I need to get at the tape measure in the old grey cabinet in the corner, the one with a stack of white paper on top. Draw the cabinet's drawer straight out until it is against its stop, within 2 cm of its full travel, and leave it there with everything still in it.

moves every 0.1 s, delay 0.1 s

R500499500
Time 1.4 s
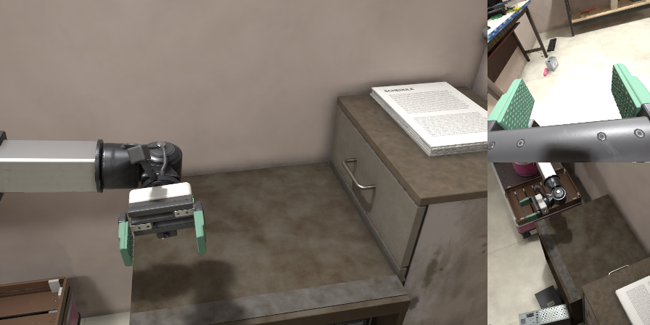C534 R470610354518507402402505482094e437604397

R503500503501499500500
R507502507503498499500
R512504513506497497500
R516506519509495496500
R521507525511494496500
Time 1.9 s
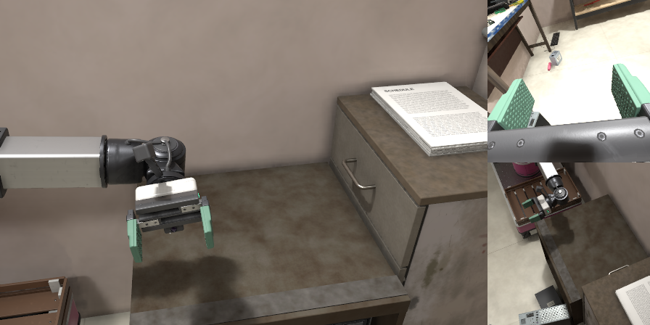C534 R473612358522512403403509479094e439603399

R525508531514493495500
R528509535515492494500
R528509536515491494500
R528509536515491494500
R527508537516491494500
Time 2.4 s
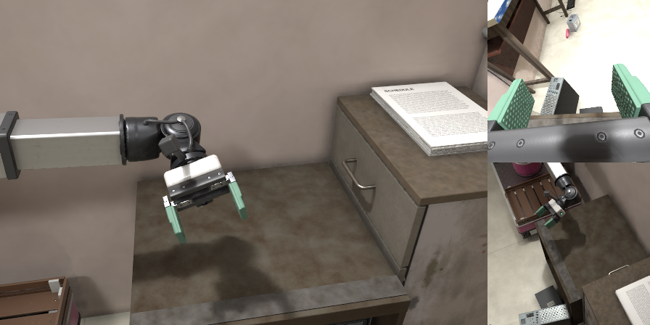C534 R487617376537533413408524470094e445599410

R527508537516491494500
R527507537516491494500
R527507537515491494500
R526507538515491494496
R526507538516491494500
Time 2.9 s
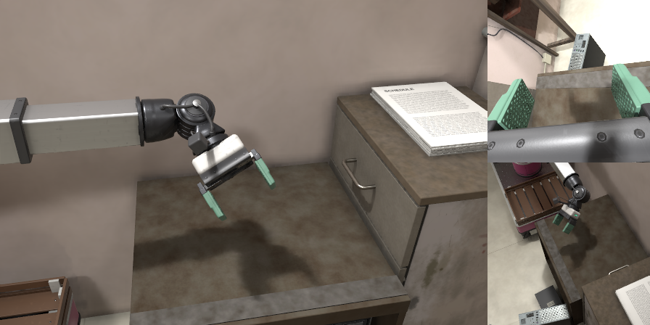C534 R501621396554550433417543465094e451595420

R526507537516491494487
R527507537515491494500
R527507537515491494479
R528508537516491494500
R528508537516491494491
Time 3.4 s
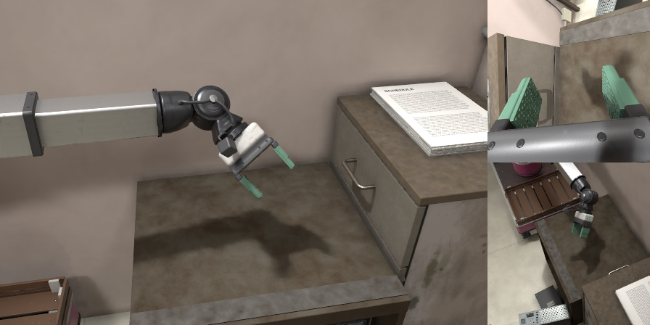C534 R515625416569559458428561468073e457595428

R528508536515492494500
R529509535515492494491
R531510533516491494500
R531510532516491494494
R532511529515491494500
